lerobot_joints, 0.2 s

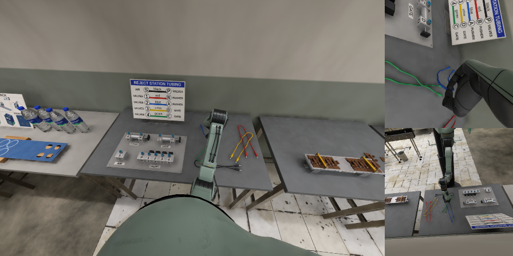R joints 31 26 106 7 -99 -59, 603 -302 153, -2 -47 -88, 92 34 -20, 0, tips 23 45 128, 25 63 130, 8 54 76, -13 52 67. Torso joints 670. Base. Head -15 48. Camera 106 -21 799, 65 -17 -74, -26 -97 0
{"j1.pos": 30.7, "j2.pos": 26.0, "j3.pos": 106.5, "j4.pos": 7.3, "j5.pos": -98.5, "j6.pos": -58.7, "grip.pos": 0, "thumb_x.pos": 23.3, "thumb_y.pos": 45.4, "thumb_z.pos": 127.9, "index_x.pos": 25.4, "index_y.pos": 62.8, "index_z.pos": 130.2, "middle_x.pos": 8.5, "middle_y.pos": 54.4, "middle_z.pos": 75.8, "ring_x.pos": -13.4, "ring_y.pos": 52.1, "ring_z.pos": 67.5, "t1.pos": 670.1, "forward.pos": 0.0, "left.pos": 0.0, "turn_left.pos": 0.0, "pan.pos": -14.8, "tilt.pos": 47.9}

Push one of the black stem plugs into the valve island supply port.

{"j1.pos": 34.8, "j2.pos": 20.8, "j3.pos": 107.9, "j4.pos": 11.7, "j5.pos": -94.3, "j6.pos": -60.3, "grip.pos": 0, "thumb_x.pos": 26.3, "thumb_y.pos": 68.7, "thumb_z.pos": 113.5, "index_x.pos": 30.0, "index_y.pos": 40.6, "index_z.pos": 114.2, "middle_x.pos": 7.9, "middle_y.pos": 53.6, "middle_z.pos": 76.0, "ring_x.pos": -13.4, "ring_y.pos": 51.5, "ring_z.pos": 67.4, "t1.pos": 670.2, "forward.pos": 0.0, "left.pos": 0.0, "turn_left.pos": 0.0, "pan.pos": -14.8, "tilt.pos": 47.9}
